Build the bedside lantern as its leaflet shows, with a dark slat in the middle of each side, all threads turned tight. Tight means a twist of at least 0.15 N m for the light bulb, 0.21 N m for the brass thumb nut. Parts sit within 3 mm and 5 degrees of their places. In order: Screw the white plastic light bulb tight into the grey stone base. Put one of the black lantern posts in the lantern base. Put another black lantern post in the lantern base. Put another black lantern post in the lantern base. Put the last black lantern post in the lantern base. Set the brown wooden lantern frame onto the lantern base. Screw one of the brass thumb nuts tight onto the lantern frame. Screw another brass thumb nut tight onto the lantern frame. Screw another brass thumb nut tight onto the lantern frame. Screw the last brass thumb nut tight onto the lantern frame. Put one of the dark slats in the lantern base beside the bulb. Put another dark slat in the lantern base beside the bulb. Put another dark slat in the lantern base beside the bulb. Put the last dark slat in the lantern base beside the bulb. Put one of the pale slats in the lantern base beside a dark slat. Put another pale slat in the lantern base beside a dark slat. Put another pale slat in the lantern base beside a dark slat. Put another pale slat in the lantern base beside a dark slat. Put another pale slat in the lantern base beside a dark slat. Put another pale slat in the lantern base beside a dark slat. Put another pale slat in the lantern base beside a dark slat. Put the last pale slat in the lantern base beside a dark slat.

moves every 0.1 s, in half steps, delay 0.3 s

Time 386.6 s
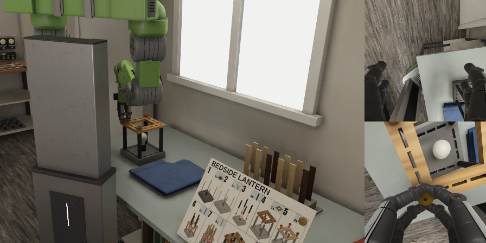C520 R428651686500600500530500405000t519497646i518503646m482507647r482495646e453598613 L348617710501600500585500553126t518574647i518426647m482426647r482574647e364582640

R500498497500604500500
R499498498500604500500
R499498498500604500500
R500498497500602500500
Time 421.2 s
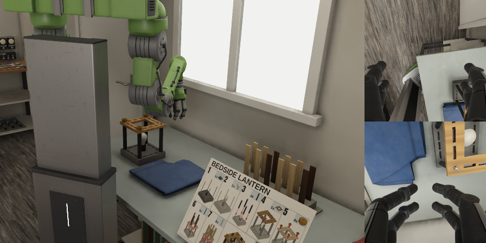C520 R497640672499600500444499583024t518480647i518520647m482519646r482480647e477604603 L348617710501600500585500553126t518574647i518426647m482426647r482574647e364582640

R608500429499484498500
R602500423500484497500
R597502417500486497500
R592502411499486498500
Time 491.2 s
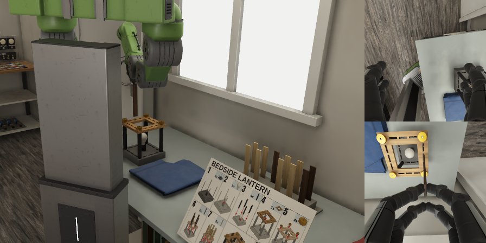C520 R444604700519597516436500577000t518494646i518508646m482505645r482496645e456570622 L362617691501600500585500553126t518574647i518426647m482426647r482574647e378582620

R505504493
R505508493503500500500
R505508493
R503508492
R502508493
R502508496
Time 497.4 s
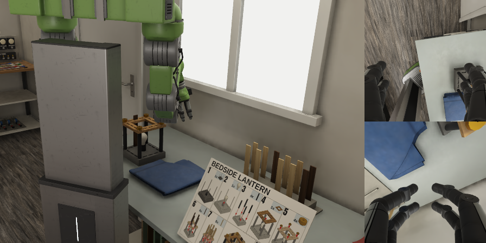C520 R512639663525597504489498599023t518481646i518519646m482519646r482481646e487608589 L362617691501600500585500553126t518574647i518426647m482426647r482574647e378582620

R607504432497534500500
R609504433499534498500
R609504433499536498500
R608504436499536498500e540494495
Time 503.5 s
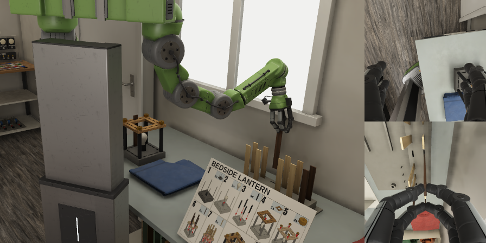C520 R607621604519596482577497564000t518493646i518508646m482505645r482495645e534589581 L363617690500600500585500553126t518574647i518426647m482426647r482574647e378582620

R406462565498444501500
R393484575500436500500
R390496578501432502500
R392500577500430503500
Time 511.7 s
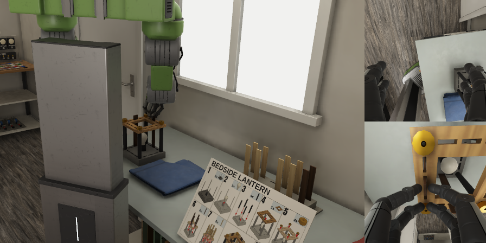C520 R462648698483597519424499435010t518487645i518513646m482510645r482490645e478593608 L362617691501600500585500553126t518574647i518426647m482426647r482574647e378582620

hold
R502486496t500497500i500502500m500503500r500497500
R500474494t500495500i500505500m500505500r500495500
R502458496
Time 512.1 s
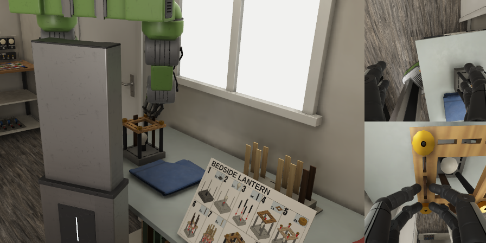C520 R462648698483597519424499435012t518486646i518514647m482513646r482487646e478593608 L362617691501600500585500553126t518574647i518426647m482426647r482574647e378582620

R509450489
R541458470
R574476448
R595490432
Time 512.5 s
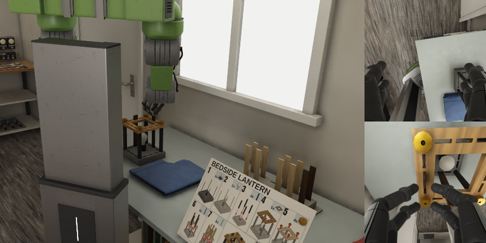C520 R463640697483596520424500435022t518481646i518519647m482518646r482482646e478591608 L362617691501600500585500553126t518574647i518426647m482426647r482574647e378582620

R603498427
R607502425
R605504426
R603504427
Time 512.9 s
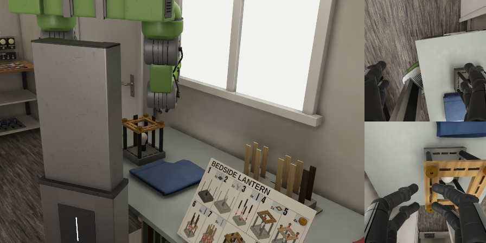C520 R481637684482596520424500435022t518481646i518519647m482518646r482482646e486595597 L362617690501600500585500553126t518574647i518426647m482426647r482574647e378582620

R605504426
R604504424
R605504423
R605504423
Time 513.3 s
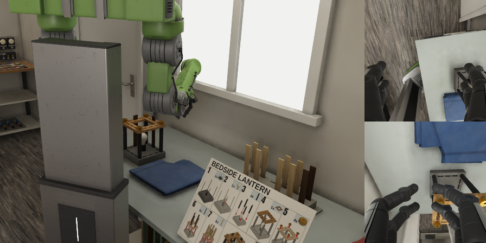C520 R504638669482596520424500435022t518481646i518519647m482518646r482482646e492598585 L362617691501600500585500553126t518574647i518426647m482426647r482574647e378582620

R604504421
R602506423
R601506421
R600504420
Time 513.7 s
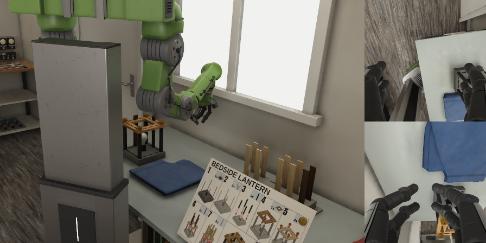C520 R526638652482596520424499435022t518481646i518519647m482518646r482482646e497598577 L362617690501600500585500553126t518574647i518426647m482426647r482574647e378582620

R598504418
R597504417
R595504414
R593504412
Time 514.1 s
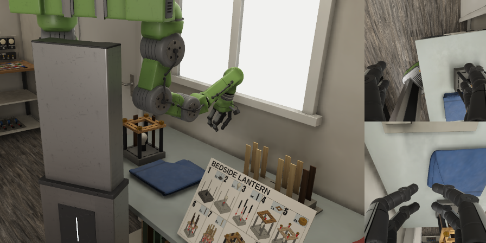C520 R545639638482596520424499435022t518481646i518519647m482518646r482482646e502597573 L362617690501600500585500553126t518574647i518426647m482426647r482574647e378582620

R592504411
R590504412e547474484 Le500502503
R592504413e552472484 Le500502503
R592502413e558476485
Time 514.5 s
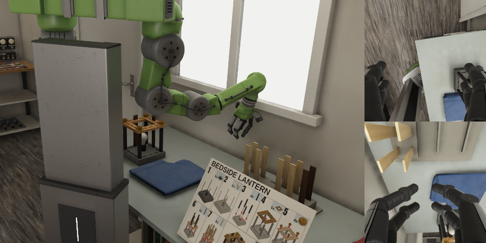C520 R568641617482596520424499435022t518481646i518519647m482518646r482482646e512593568 L362617690501600500585500553126t518574647i518426647m482426647r482574647e378582620

R592502413e564480482
R593502415499502496500e568476481
R593502415
R593502415
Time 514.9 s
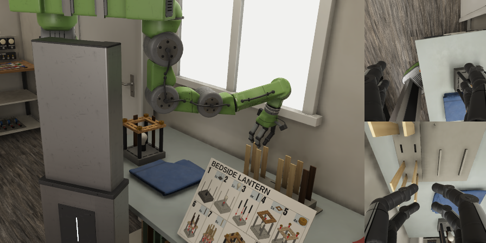C520 R588641598482596520424499435022t518481646i518519647m482518646r482482646e525587564 L363617690501600500585500553126t518574647i518426647m482426647r482574647e378582620

R593502418
R587500423
R576502432
R552512453e552482481 Le501498502
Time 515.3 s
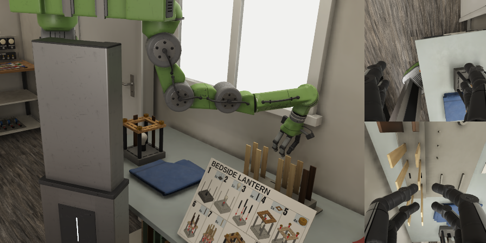C520 R606642582482596520424499435022t518481646i518519647m482518646r482482646e538582560 L363617690501600500585500553126t518574647i518426647m482426647r482574647e378582620

R526518475
R508514491
hold
hold
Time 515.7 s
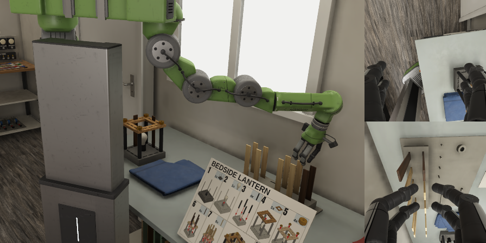C520 R620645569482596520424499435022t518481646i518519647m482518646r482482646e554574554 L363617690500600500585500553126t518574647i518426647m482426647r482574647e378582620

hold
hold
hold
hold
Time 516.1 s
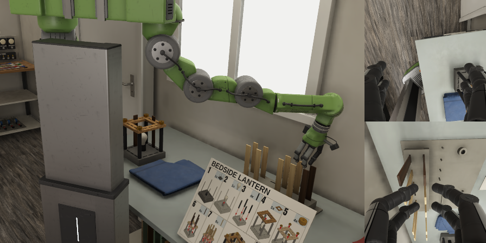C520 R621646569483597520424500436022t518481646i518519647m482518646r482482646e555575554 L363617690500600500585500553126t518574647i518426647m482426647r482574647e378582620

hold
R494496500
hold
hold
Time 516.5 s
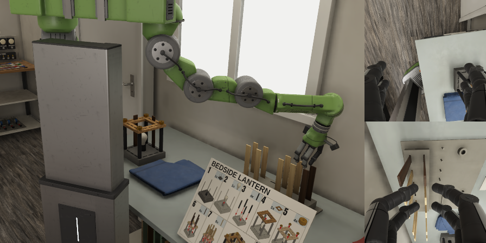C520 R621646569483597520423500436022t518481646i518519647m482518646r482482646e555575554 L363617690500600500585500553126t518574647i518426647m482426647r482574647e378582620

hold
R497514500
R497528500502500499500
R496532498
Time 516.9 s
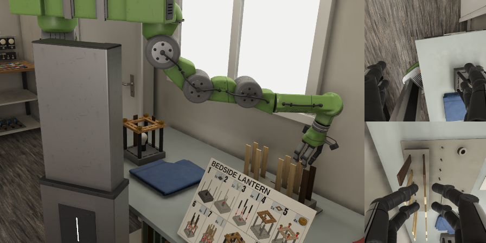C520 R621646569484597520424500436022t518481646i518519647m482518646r482482646e554575554 L363617690500600500585500553126t518574647i518426647m482426647r482574647e378582620

R494526500502500499500
R494514500
hold
R499496498
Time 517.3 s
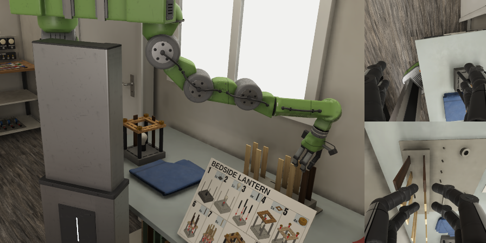C520 R620652569484597520424501436022t518481646i518519647m482518646r482482646e554577554 L363617690500600500585500553126t518574647i518426647m482426647r482574647e378582620

hold
hold
Rt500502500i500497500m500498500r500502500
Rt500504500i500495500m500496500r500504500
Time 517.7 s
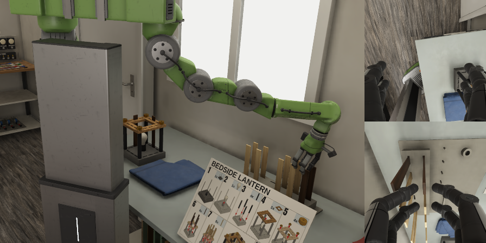C520 R620653569484597520424501436022t518481646i518519647m482518646r482482646e554578554 L363617690500600500585500553126t518574647i518426647m482426647r482574647e378582620

Rt500504500i500495500m500496500r500504500
Rt500504500i500495500m500496500r500504500
Rt500504500i500495500m500496500r500504500
Rt500504500i500495500m500496500r500504500
Rt500504500i500495500m500496500r500505500
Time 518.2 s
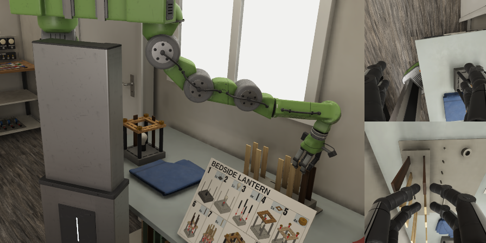C520 R620653569484597520424501436013t518486646i518514647m482515646r482485646e554578554 L363617690500600500585500553126t518574647i518426647m482426647r482574647e378582620

Rt500504500i500495500m500496500r500505500
Rt500504500i500495500m500496500r500505500
Rt500499500i500499499m500495500r500505500
Ri500500499m500495500r500504500
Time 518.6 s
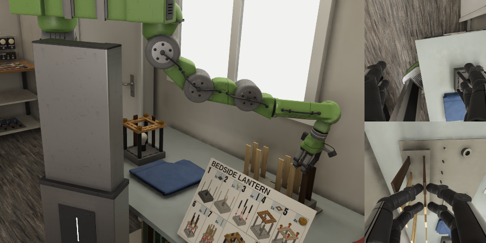C520 R620653569484597520424501436003t518490646i518509647m482510646r482490646e554578554 L363617690500600500585500553126t518574647i518426647m482426647r482574647e378582620

Rt500506497i500491496m500494497r500506497
Rt500517493i500477489m500480489r500520489
Rt500525487i500465478m500469479r500532478
Rt500526485i500463475m500467477r500534476
R497496500i500463474m500467477
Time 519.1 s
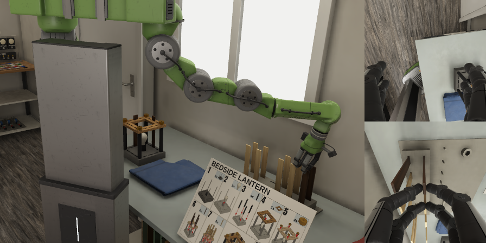C520 R620653569484597520424501436003t518490646i518508647m482507647r482494647e554578554 L363617690500600500585500553126t518574647i518426647m482426647r482574647e378582620

R497490500
R496468498i500463475
R497444497
R497412497
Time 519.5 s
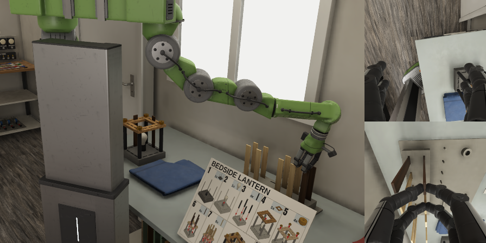C520 R620653569484597520424501436000t518492646i518507646m482505645r482496645e554578554 L363617690500600500585500553126t518574647i518426647m482426647r482574647e378582620

R496386498
R496374498
R497368500e504438502
R496366501e507436502
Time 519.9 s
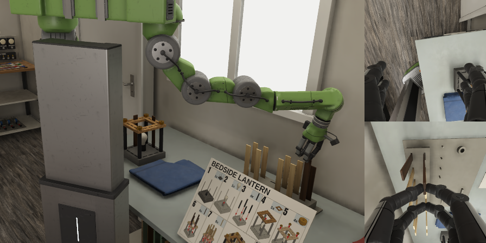C520 R621638569485597520423502436000t518492646i518507646m482505645r482496645e553574554 L363617690500600500585500553126t518574647i518426647m482426647r482574647e378582620

R491372511e504432507 Le500502500
R471406546
R450444583
R435474606
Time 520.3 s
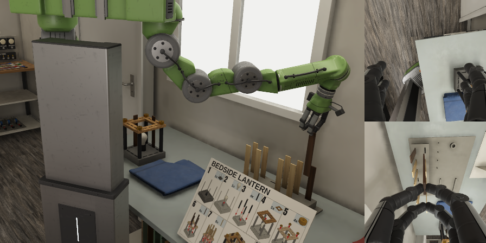C520 R620610569485597521423502436000t518492646i518507646m482505645r482496645e553562554 L363617690500600500585500553126t518574647i518426647m482426647r482574647e378582620

R432490614
R429498614
R426498611
R424500605
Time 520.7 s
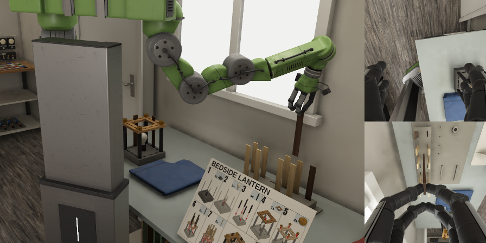C520 R610599588485597520423502436000t518492646i518507646m482505645r482496645e547557561 L363617690500600500585500553126t518574647i518426647m482426647r482574647e378582620

R420500603
R416498601
R412498597
R409498594
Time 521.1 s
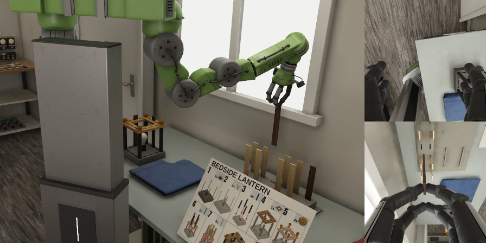C520 R594600612485597520423501436000t518492646i518507646m482505645r482496645e536562571 L363617690500600500585500553126t518574647i518426647m482426647r482574647e378582620

R404498590
R400498586
R397498580500500503500
R394498573
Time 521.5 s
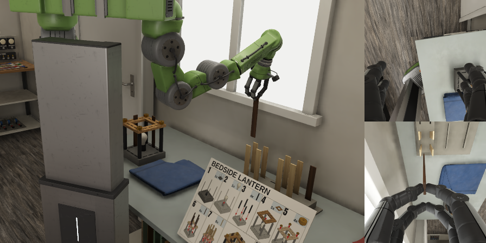C520 R575600634485597520423501436000t518492646i518507646m482505645r482496645e526566580 L363617690500600500585500553126t518574647i518426647m482426647r482574647e378582620

R390498568
R387500562
R384500558
R380498550
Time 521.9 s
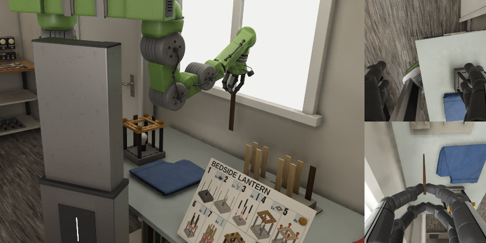C520 R549600653484597520423500436000t518492646i518507646m482505645r482496645e513571588 L362617690500600500585500553126t518574647i518426647m482426647r482574647e378582620

R378498542
R374498531
R373498524
R372498517498500501500
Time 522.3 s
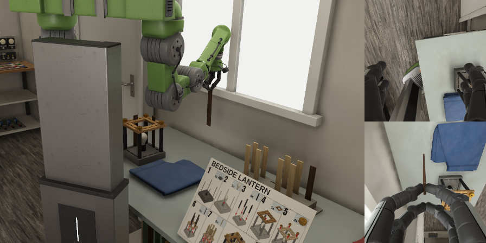C520 R527600664484597520423501436000t518492646i518507646m482505645r482496645e505574591 L362617691500600500585500553126t518574647i518426647m482426647r482574647e378582620

R371500513
R370500511
R372500510
R372498510
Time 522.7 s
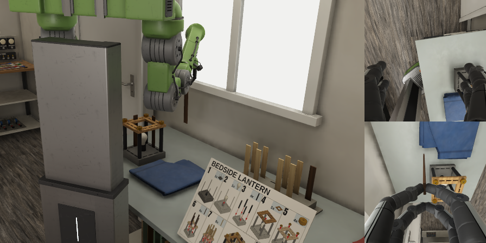C520 R499600670484597519423500436000t518492646i518507646m482505645r482496645e494578593 L362617690500600500585500553126t518574647i518426647m482426647r482574647e378582620

R373498511
R371498513
R373498511
R380498511
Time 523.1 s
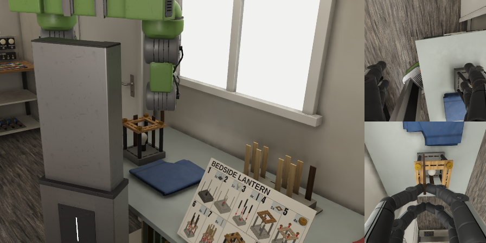C520 R467600673484597519423500436000t518492646i518507646m482505645r482496645e480581597 L362617691501600500585500553126t518574647i518426647m482426647r482574647e378582620

R394502509
R430514505
R469526500
R493520498
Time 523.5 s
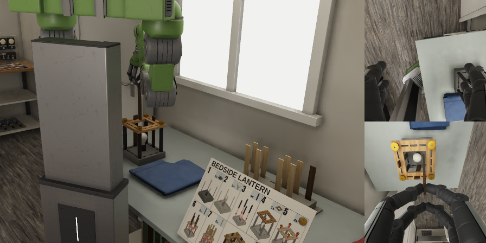C520 R443600676485597519423500436000t518492646i518507646m482505645r482496645e470582601 L362617691501600500585500553126t518574647i518426647m482426647r482574647e378582620

hold
R505498496500500503500
hold
hold
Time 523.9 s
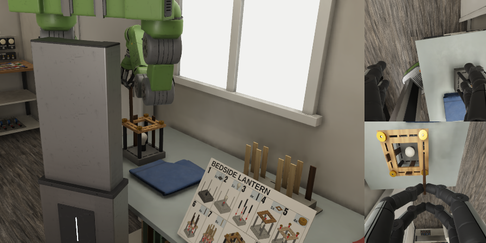C520 R435604677484597519423500436000t518492646i518507646m482505645r482496645e465586603 L362617691501600500585500553126t518574647i518426647m482426647r482574647e378582620

hold
hold
R505500496
R507498496
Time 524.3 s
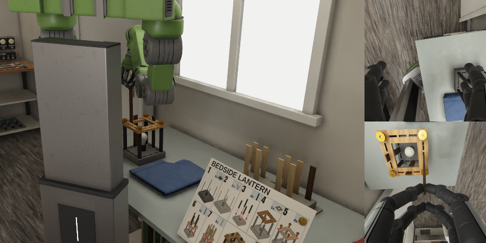C520 R435604677483597519423499436000t518492646i518507646m482505645r482496645e465586603 L362617691501600500585500553126t518574647i518426647m482426647r482574647e378582620

hold
R502498496
hold
hold
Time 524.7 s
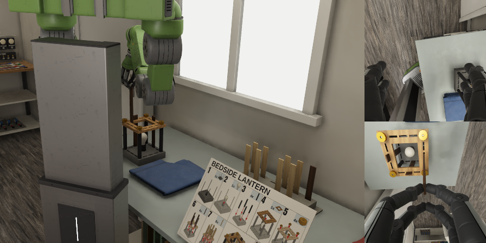C520 R436604677483597519423499436000t518492646i518507646m482505645r482496645e466586603 L362617691501600500585500553126t518574647i518426647m482426647r482574647e378582620

L500496497
R502502496
R502508496
R502510496e502500499
R503508497e500500497
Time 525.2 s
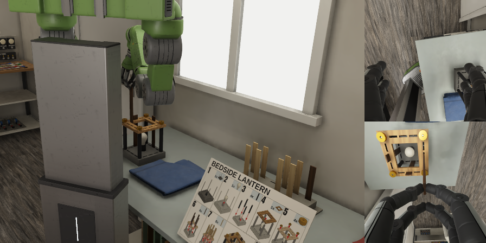C520 R436604677483597519423499436000t518492646i518507646m482505645r482496645e466586603 L362617691501600500585500553126t518574647i518426647m482426647r482574647e378582620

R503508497e500502500
R502510496e500504500 L502498496
R500510497e502500496
R500508497
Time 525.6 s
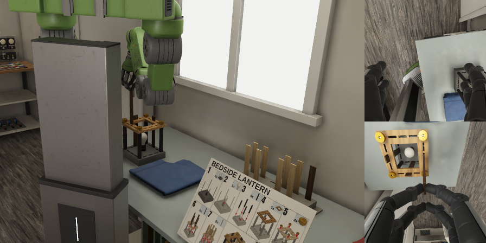C520 R436607677483597518423499436000t518492646i518507646m482505645r482496645e466587602 L362617691501600500585500553126t518574647i518426647m482426647r482574647e378582620

R502508496
hold
R503502497
hold
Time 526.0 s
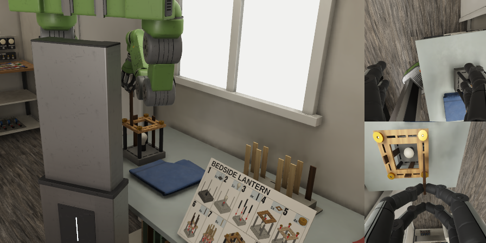C520 R436609677483597518423499436000t518492646i518507646m482505645r482496645e466587601 L362617691501600500585500553126t518574647i518426647m482426647r482574647e378582620

hold
hold
R500524494 L502500496
R500552494
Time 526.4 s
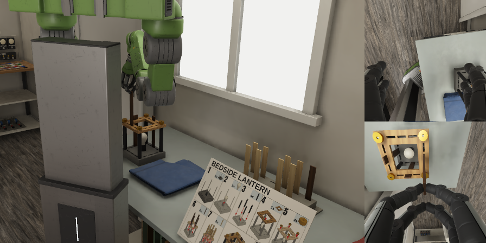C520 R436610677483597519423499436000t518492646i518507646m482505645r482496645e466588601 L362617691501600500585500553126t518574647i518426647m482426647r482574647e378582620

R502572496
R503580497
R503584497e504552486
R502580496e507544484
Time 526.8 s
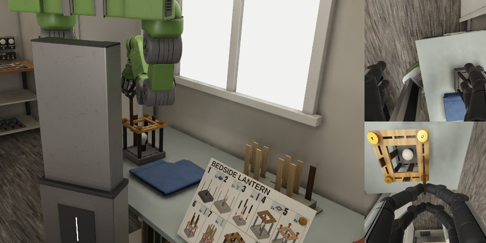C520 R436617677483597518423499436000t518492646i518507646m482505645r482496645e467592600 L362617690501600500585500553126t518574647i518426647m482426647r482574647e378582620

R502566496e507530486
R502550496e505518488
R503546495e503518492 Le500498503
R502540496
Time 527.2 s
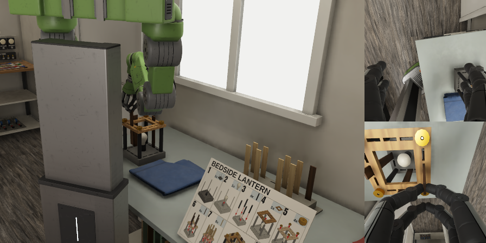C520 R436637677483597518423499436000t518492646i518507646m482505645r482496645e468603596 L362617691501600500585500553126t518574647i518426647m482426647r482574647e378582620

R502530496
R502520496
R503514497
R500512497
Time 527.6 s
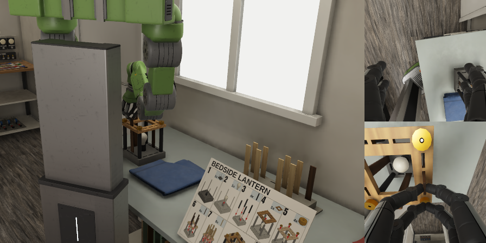C520 R436645676483597518423499436000t518492646i518507646m482505645r482496645e469606594 L362617690501600500585500553126t518574647i518426647m482426647r482574647e378582620

R500506497
hold
hold
Rt500513493i500480489m500482490r500518490 L502498499
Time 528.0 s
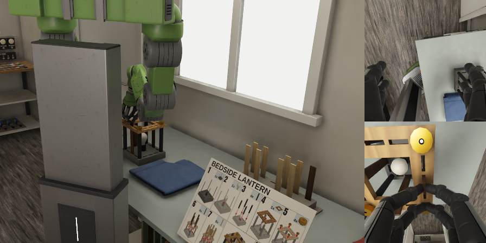C520 R436648676483597519423499436000t518492646i518506646m482505645r482496645e469607593 L362617690501600500585500553126t518574647i518426647m482426647r482574647e378582620

Rt500499500i500499500m500499500r500501500
Ri500501500m500501500r500499500
Rt500499500i500501500m500501500r500499500
Rt500499499i500502499m500501499r500499499
Rt500498499i500502499m500502499r500498499
Rt500495500i500506500m500505500r500494500
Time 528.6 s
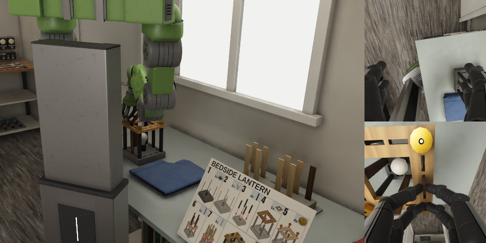C520 R436648676483597518423499436002t518490646i518508647m482507646r482494646e469607593 L362617691501600500585500553126t518574647i518426647m482426647r482574647e378582620

Rm500505501r500494501
Rt500498501m500505501r500495501
Rr500497501
hold
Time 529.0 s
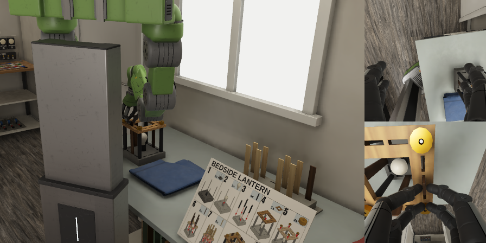C520 R436649676483597518423499436007t518487646i518511646m482509645r482491645e469607593 L362617691501600500585500553126t518574647i518426647m482426647r482574647e378582620

hold
R503486497t500496500i500504500m500505500r500495500
R503472497r500495500
R503458497
